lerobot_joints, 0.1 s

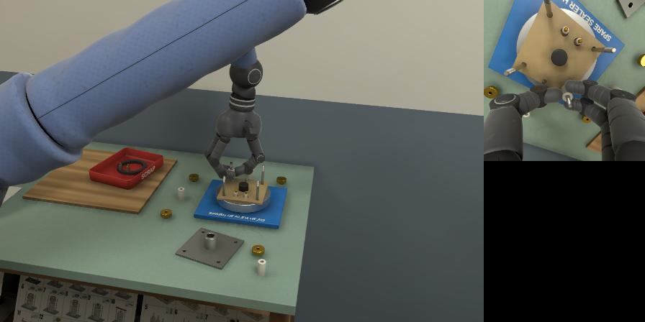R joints 6 121 -23 114 -61 27 13, 481 -695 59, 0 9 -100, -16 98 9, 0, tips 0 -13 158, 15 9 160, -15 10 160. Torso joints 494. Base. Camera -599 -509 620, 89 -17 -43, -17 -98 4
{"j1.pos": 5.9, "j2.pos": 120.9, "j3.pos": -23.0, "j4.pos": 114.0, "j5.pos": -60.9, "j6.pos": 26.6, "j7.pos": 13.0, "grip.pos": 0, "thumb_x.pos": 0.0, "thumb_y.pos": -13.4, "thumb_z.pos": 158.0, "index_x.pos": 15.2, "index_y.pos": 9.5, "index_z.pos": 159.6, "middle_x.pos": -15.2, "middle_y.pos": 9.5, "middle_z.pos": 159.7, "t1.pos": 493.7, "forward.pos": 0.0, "left.pos": 0.0, "turn_left.pos": 0.0}

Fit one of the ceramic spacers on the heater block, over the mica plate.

{"j1.pos": 5.9, "j2.pos": 120.9, "j3.pos": -23.0, "j4.pos": 114.0, "j5.pos": -60.9, "j6.pos": 26.6, "j7.pos": 13.0, "grip.pos": 0, "thumb_x.pos": 0.0, "thumb_y.pos": -10.4, "thumb_z.pos": 156.8, "index_x.pos": 15.2, "index_y.pos": 7.0, "index_z.pos": 159.1, "middle_x.pos": -15.2, "middle_y.pos": 6.9, "middle_z.pos": 159.1, "t1.pos": 493.6, "forward.pos": 0.0, "left.pos": 0.0, "turn_left.pos": 0.0}
